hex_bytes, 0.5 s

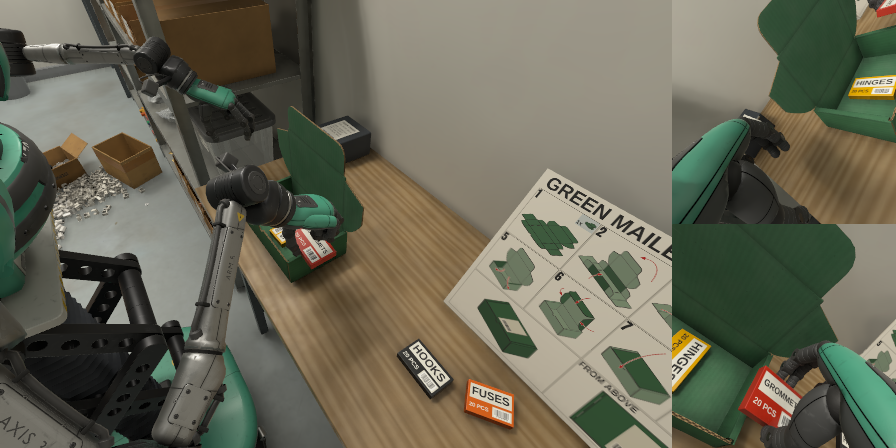R -38 476 422, 5 100 3, 82 -6 57, 50, tips 15 11 124, 24 75 125, 7 75 125, -10 42 56, -22 42 51. L -252 451 740, 13 99 1, -99 13 0, 65, tips 15 -6 124, 24 -87 126, 6 -87 125, -10 -40 66, -22 -39 59. Base. Camera 1394, 1 72 70, 100 -1 0

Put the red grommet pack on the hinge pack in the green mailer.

CEB81C87F800800800A2880080080080080080080080080080080080080080080080080080080080080050C800800800800800800800800800800800800800800800800800800
